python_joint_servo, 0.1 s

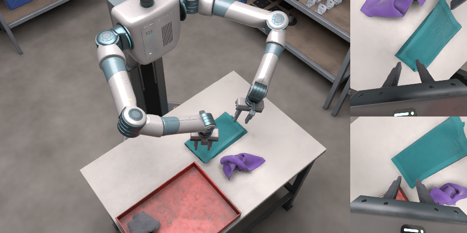R joints 89 24 -114 96 -87 67 -70, 567 -100 88, -12 1 -99, 63 77 -7, 51. L joints 86 34 -111 96 98 -65 18, 568 157 87, -17 -14 -98, -62 -76 22, 51. Torso joints 795. Base. Camera 1274 -698 1690, -48 31 -82, 61 79 -6
right.servo_j([1.548, 0.421, -1.989, 1.678, -1.521, 1.173, -1.227])
right.gripper.move(0.051)
left.servo_j([1.508, 0.598, -1.940, 1.676, 1.705, -1.132, 0.322])
left.gripper.move(0.051)
torso.move(0.795)
base.move(0.000, 0.000, 0.000)

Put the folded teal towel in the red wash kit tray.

right.servo_j([1.562, 0.485, -2.000, 1.840, -1.644, 1.099, -1.452])
right.gripper.move(0.056)
left.servo_j([1.536, 0.650, -1.970, 1.841, 1.569, -1.058, 0.829])
left.gripper.move(0.055)
torso.move(0.794)
